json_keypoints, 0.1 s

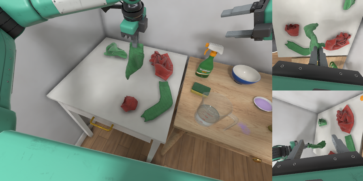R 622 -196 1171, 53 74 -42, 20 -59 -78, 80. L 590 116 1080, 23 -1 -97, 95 -22 23, 4. Base. Head 12 52. Camera 129 15 1374, 60 13 -79, 21 -98 0
{"right": {"points": [558.0, -284.3, 1221.7, 611.7, -166.5, 1210.2, 631.3, -225.5, 1131.8]}, "left": {"points": [561.4, 116.6, 1196.6, 601.0, 113.2, 1082.8, 578.3, 118.4, 1077.2]}, "base": [0.0, 0.0, 0.000], "head": [0.210, 0.907]}

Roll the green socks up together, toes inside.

{"right": {"points": [558.0, -284.5, 1221.9, 611.7, -166.6, 1210.4, 631.3, -225.7, 1132.0]}, "left": {"points": [534.2, 81.0, 1198.4, 574.7, 73.9, 1085.0, 552.9, 81.8, 1079.2]}}
